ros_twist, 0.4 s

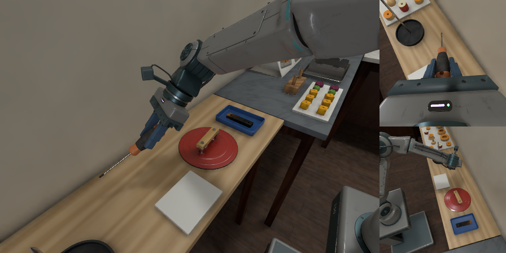R 638 147 170, 34 55 -77, 85 -53 0, 32. Base. Camera 340 392 507, 44 -64 -63, -83 -55 -2

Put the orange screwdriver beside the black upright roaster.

twist: {linear: {x: 0.068, y: 0.205, z: -0.151}, angular: {x: 0.66, y: -0.40, z: 0.01}}
gripper: {position: 0.000}
cmd_vel: {linear: {x: 0.000, y: 0.000}, angular: {z: 0.000}}
